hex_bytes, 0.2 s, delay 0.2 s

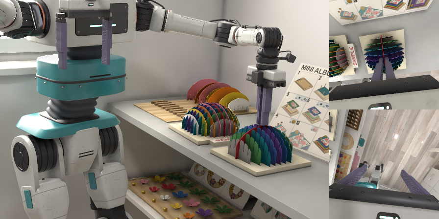R -200 247 1435, 0 100 0, -72 0 -69, 128. L 324 444 1646, 1 100 0, 51 -1 -86, 9. Base. Camera 573, 1 25 97, 100 -4 0

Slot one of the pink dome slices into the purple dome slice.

8008008008008008000008896CE78A800800800D65800800800
